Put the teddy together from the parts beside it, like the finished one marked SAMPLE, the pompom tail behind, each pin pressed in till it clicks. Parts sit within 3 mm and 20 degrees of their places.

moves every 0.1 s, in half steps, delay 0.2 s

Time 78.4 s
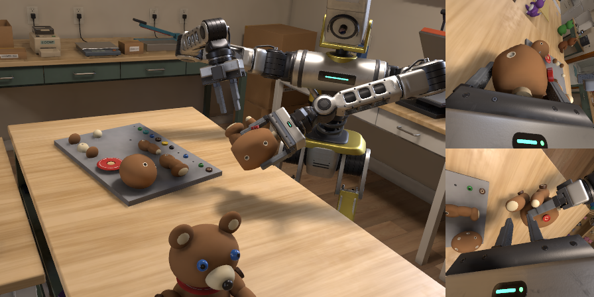C524 R507604547528592473584463461030e476578628 L528619518417552478450452572098e641567538

R413544590525550492500
R413544590525552494500
R413544590523552494500
R413544590523552494500
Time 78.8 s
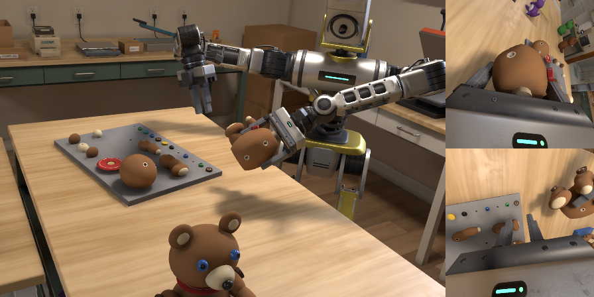C524 R490613564526594478563466430030e476585646 L528619518417552478450452572098e641567538

R413544590523552494500
R413544590522552497500
R413544590522552497500
R413542590522552497500e516514539
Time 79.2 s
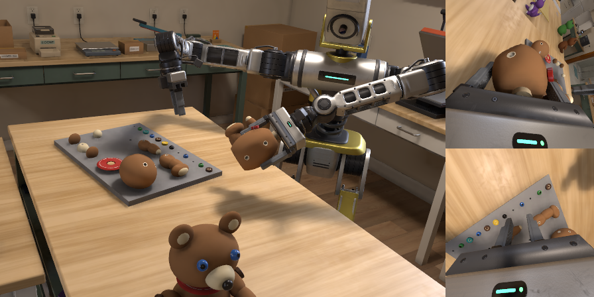C524 R469624586523596485524480405030e479589661 L528620518417552478450452572098e641567538

R415542590520552499500e514516531
R422544584518548499500
R433544571516542500500
R453542549513530501500
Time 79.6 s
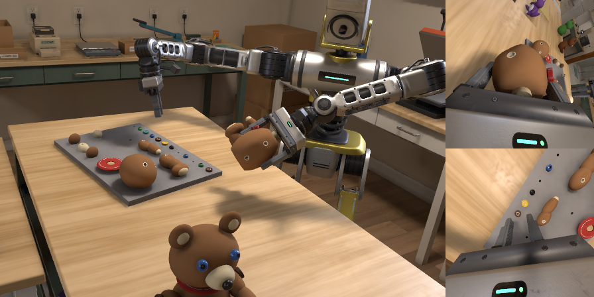C524 R451633606521597491485494401030e482592668 L528619518417552478450452572098e641567538

R474536529507518502500
R489526513502510501500
R499516502
R502508500
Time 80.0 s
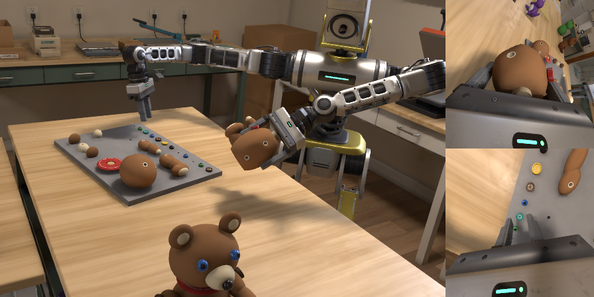C524 R445641613520598494470500405030e483592670 L528620518418552478450452572098e641567538

R502502500
hold
hold
hold
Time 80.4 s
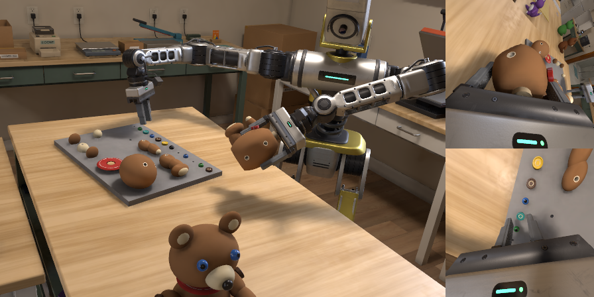C524 R445642613520598493469500405030e483592670 L528619518418552478450452572098e641567538

hold
R502512500
R503526497
R504536499
R506536499
R504526501
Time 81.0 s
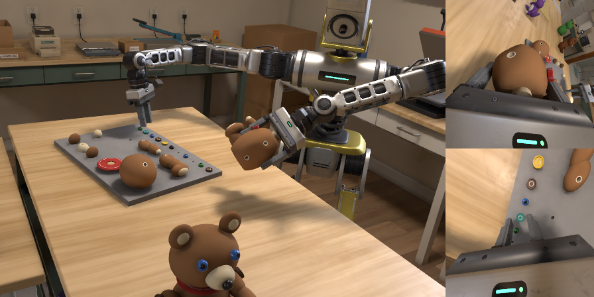C524 R445647613520598494469500405030e483592670 L528619518418552478450452572098e641567538

R502514500
R500506500
R500502500
hold
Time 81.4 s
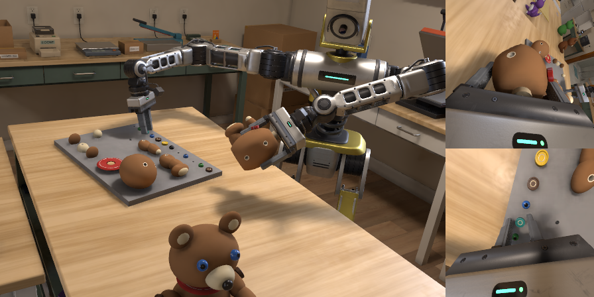C524 R446651613520598493469500405030e483592670 L528619518417552478450452572098e641567538

R500500500500498502470
hold
R500498500500500500500
hold
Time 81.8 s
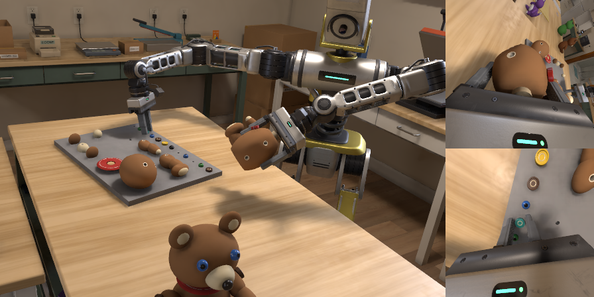C524 R446651613519598494470500405020e483592670 L528619518417552478450452572098e641567538

R500500500
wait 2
R500494500
R500488500
R500476500
R501464498
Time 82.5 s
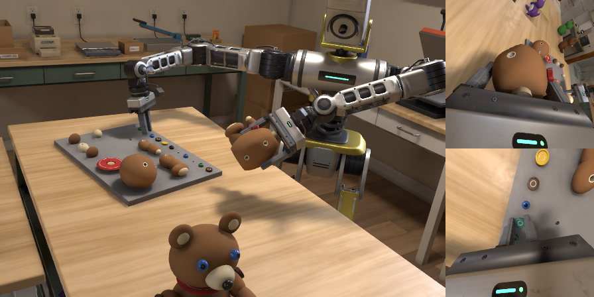C524 R446650613520598494470500405020e483591670 L528619518418552478450452572098e641567538

R513452486499504496500
R527446468498508490500
R548446438494514485500e489504474
R567448415493522479500
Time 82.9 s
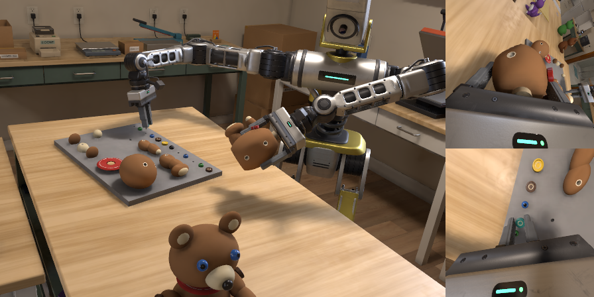C524 R449640609522597492467500406020e482591669 L528619518417552478450452572098e641567538

R580450401494524475500
R585450396493524473500
R585450394493526473500
R585450394495526472500
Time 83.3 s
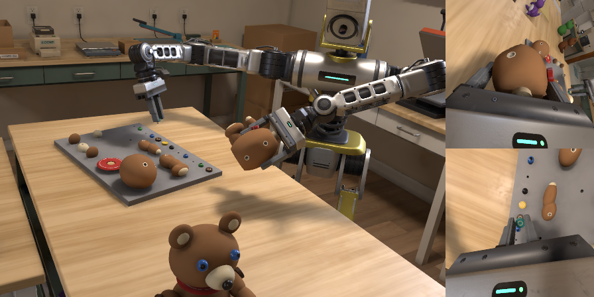C524 R462631592534593484454502411020e479590661 L528620518418552478450452572098e641567538

R586450394497524470500
R585450394497524470500
R585450394497524470500
R585450394496522468500e498478436
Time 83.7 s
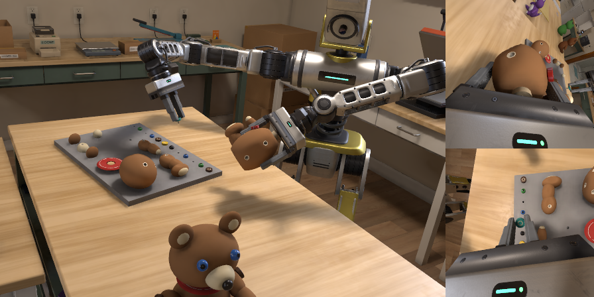C524 R481620568549583474439511421020e476587648 L528619518418552478450452572098e641567538

R583450394498522468500e498480435
R581448395498522469500e503482429
R577458404499518471500
R567466415498516476500
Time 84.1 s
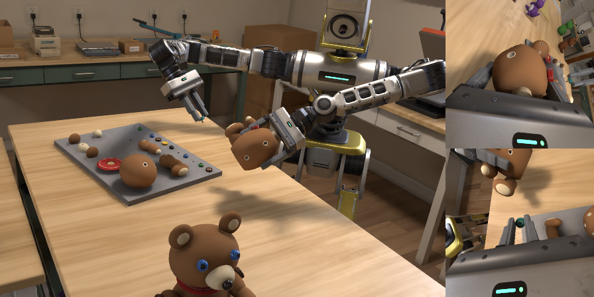C524 R499609545562570464431525432020e475583633 L528619518417552478450452572098e641567538

R554484437499512482500
R539500459499506490500
R523508478
R512508489
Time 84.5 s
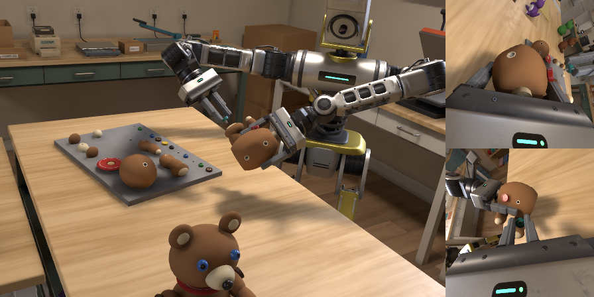C524 R512603529568559458430537439020e477582623 L528619518418552478450452572098e641567538

R505504497
hold
hold
hold
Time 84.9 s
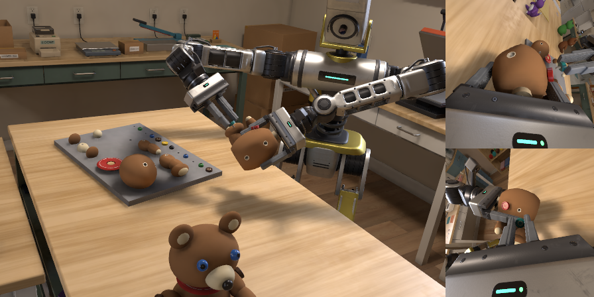C524 R515604527569559457430537439020e477582622 L528619518417552478450452572098e641567538

hold
R505500495
R511500487
R519500479
R523500478500502502500
R518504483
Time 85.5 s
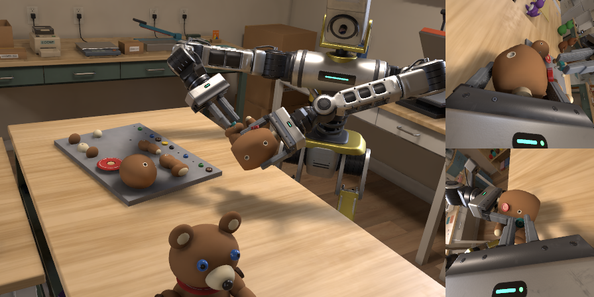C524 R517604524569559457430537439020e478582619 L528619518418552478450452572098e641567538

R514508490
R511512495
R511512495
R511512495 L497494503
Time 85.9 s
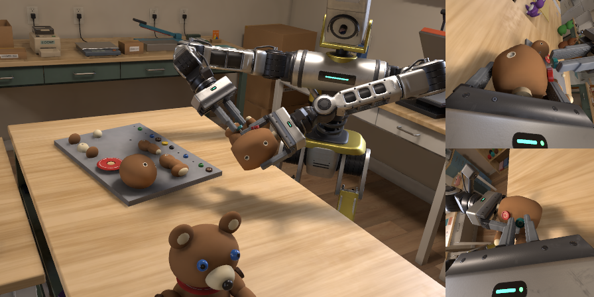C524 R520606521568559457429536439020e478582617 L528619518418552478450452572098e641567538

R512514497 L495490503500500502500
R510512498 L493488504
R510510498 L491486506499502504500
R510510498 L489484507
